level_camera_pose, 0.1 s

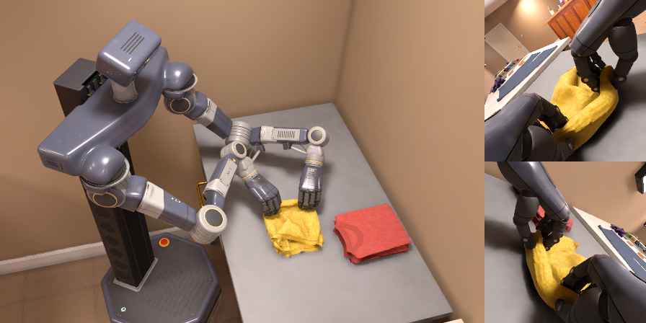R 104 1328 1030, 18 97 -16, 73 -24 -64, 3, tips 17 42 122, 22 61 125, 4 60 125, -13 58 122, -27 58 110. L 215 1329 1050, -5 97 -24, 22 24 94, 3, tips 16 -43 122, 21 -61 125, 4 -61 125, -13 -57 122, -27 -58 109. Base. Camera 2180, 0 73 68, 100 0 0
R526832508518597484573476436003t500500500i500500500m500500500r500500500l500500500 L554832513495597476522524594003t500500500i500500500m500500500r500500500l500500500 B500500500

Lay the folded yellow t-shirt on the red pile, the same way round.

R526827507518597484573476436000t501522489i498482493m500493497r500498499l500499500 L554828512495597476522525594000t502479490i499516494m500507497r500501500
